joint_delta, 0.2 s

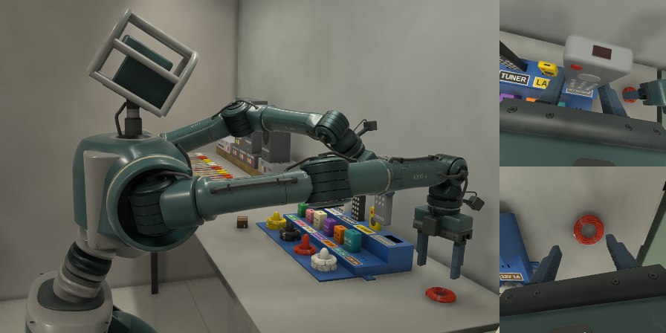R joints 103 27 -111 41 109 -89 -2, 629 -306 62, 1 0 -100, 25 -97 0, 72. L joints 114 -10 -102 59 -102 74 -107, 603 -116 187, 68 0 -73, 0 -100 0, 52. Torso joints 244. Base. Camera -70 -1116 463, 31 93 -19, 95 -31 2

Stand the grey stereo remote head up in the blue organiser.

R501501500504499501503500 L501502500504499500502490 B505492507
